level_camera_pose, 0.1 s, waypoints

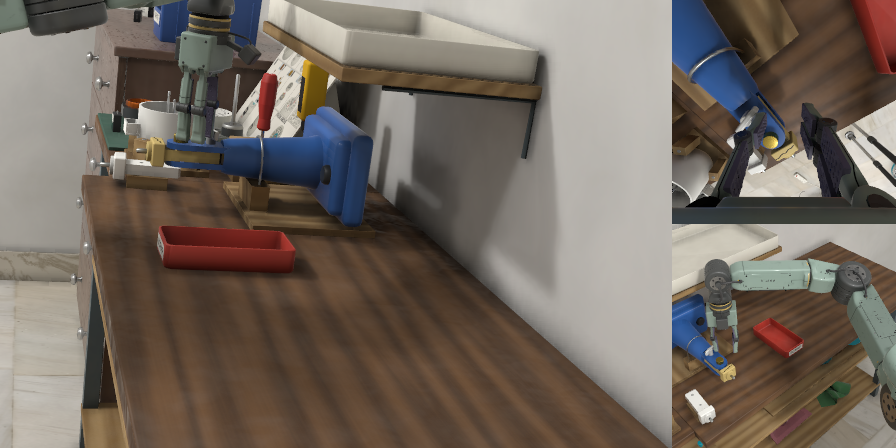R -169 333 1637, 0 100 0, -34 0 -94, 44. Camera 471, 4 27 96, 99 -13 0
R458583659500600500466500406044

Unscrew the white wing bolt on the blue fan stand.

R465583664500600500465500407044
